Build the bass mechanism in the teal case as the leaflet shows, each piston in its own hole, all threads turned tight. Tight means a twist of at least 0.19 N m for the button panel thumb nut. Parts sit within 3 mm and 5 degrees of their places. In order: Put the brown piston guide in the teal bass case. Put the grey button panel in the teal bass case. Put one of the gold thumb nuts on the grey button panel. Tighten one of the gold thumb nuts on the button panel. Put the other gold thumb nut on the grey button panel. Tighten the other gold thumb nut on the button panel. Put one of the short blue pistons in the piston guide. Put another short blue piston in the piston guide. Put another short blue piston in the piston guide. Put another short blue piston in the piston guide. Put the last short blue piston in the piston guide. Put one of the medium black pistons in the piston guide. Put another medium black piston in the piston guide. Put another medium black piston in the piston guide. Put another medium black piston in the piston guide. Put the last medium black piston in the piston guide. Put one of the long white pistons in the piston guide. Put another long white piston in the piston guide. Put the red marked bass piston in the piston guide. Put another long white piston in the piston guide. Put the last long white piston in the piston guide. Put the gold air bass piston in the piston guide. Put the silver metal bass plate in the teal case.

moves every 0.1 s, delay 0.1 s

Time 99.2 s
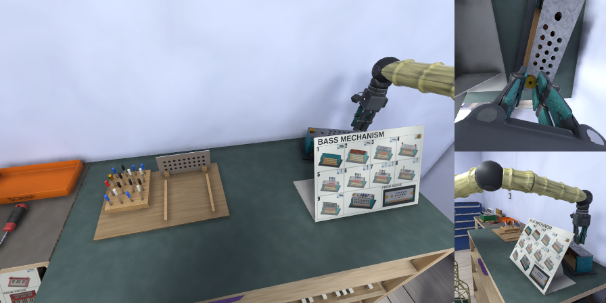C540 R645625447499600501514499599020e651549328 E495541

R513512507e497510507
R504511502e499506503
R499506500
hold
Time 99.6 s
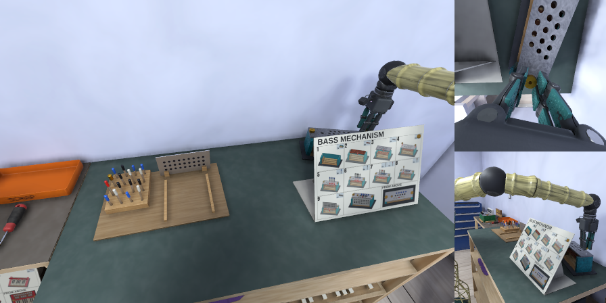C540 R651631449500600501512499599020e650552330 E495541

hold
hold
hold
R499498499
R498498499
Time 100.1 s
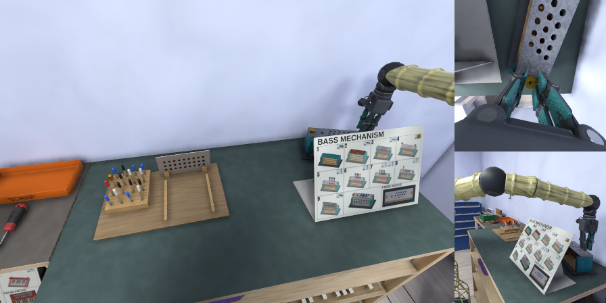C540 R651631449500600502513498599020e650552330 E495541

R498498499
hold
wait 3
R500500500
R501501500500499499500
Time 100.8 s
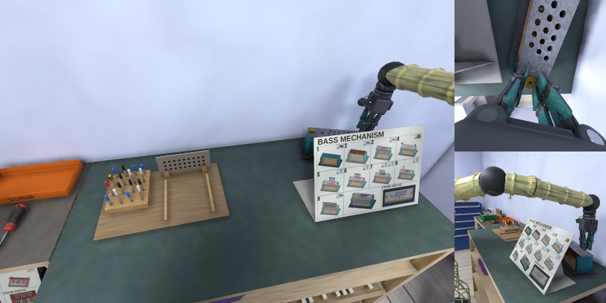C540 R651630449500600502513498599020e650552330 E495541

R502503500
R503503500
R503503500
R503503500
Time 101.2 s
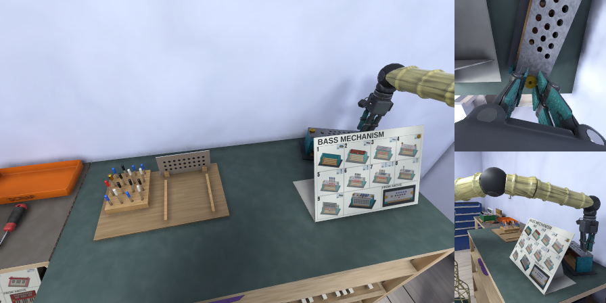C540 R652632449500600502512498599020e650552330 E495541

R502503500
R501504500
R500504500
R499505499
